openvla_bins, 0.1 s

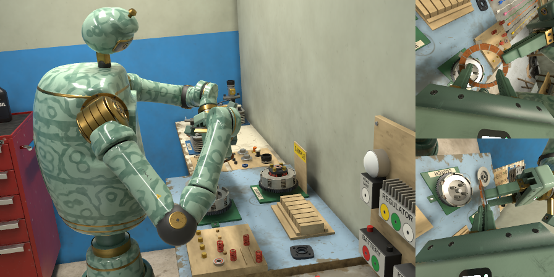R 30 38 1342, -5 38 92, -14 -92 37, 2. L 23 44 1401, 14 91 -38, -66 -20 -72, 53. Base. Camera 1519, -7 -95 -31

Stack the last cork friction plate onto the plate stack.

128 128 128 128 128 128 1 128 130 128 128 128 128 124 128 128 128
